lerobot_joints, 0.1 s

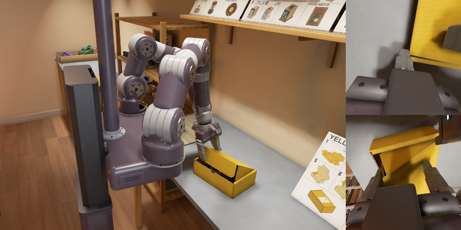R joints -45 35 31 94 -38 18 -27, 369 54 115, 19 -8 -98, 94 31 16, 81. L joints 5 19 80 59 78 26 -152, 456 126 72, 28 -40 -87, -94 -31 -16, 0. Torso joints 792. Base. Camera -185 -860 756, 35 85 -40, 93 -37 2
{"right_j1.pos": -44.5, "right_j2.pos": 34.9, "right_j3.pos": 31.4, "right_j4.pos": 94.5, "right_j5.pos": -37.9, "right_j6.pos": 18.3, "right_j7.pos": -27.1, "right_grip.pos": 86, "left_j1.pos": 4.6, "left_j2.pos": 18.8, "left_j3.pos": 80.5, "left_j4.pos": 59.2, "left_j5.pos": 78.2, "left_j6.pos": 25.6, "left_j7.pos": -152.2, "left_grip.pos": 0, "t1.pos": 792.2, "forward.pos": 0.0, "left.pos": 0.0, "turn_left.pos": 0.0}

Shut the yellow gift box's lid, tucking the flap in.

{"right_j1.pos": -44.9, "right_j2.pos": 34.3, "right_j3.pos": 33.9, "right_j4.pos": 93.1, "right_j5.pos": -41.5, "right_j6.pos": 17.7, "right_j7.pos": -22.9, "right_grip.pos": 85, "left_j1.pos": 4.6, "left_j2.pos": 18.8, "left_j3.pos": 80.4, "left_j4.pos": 59.3, "left_j5.pos": 78.1, "left_j6.pos": 25.7, "left_j7.pos": -152.1, "left_grip.pos": 1, "t1.pos": 792.1, "forward.pos": 0.1, "left.pos": 0.0, "turn_left.pos": 0.0}
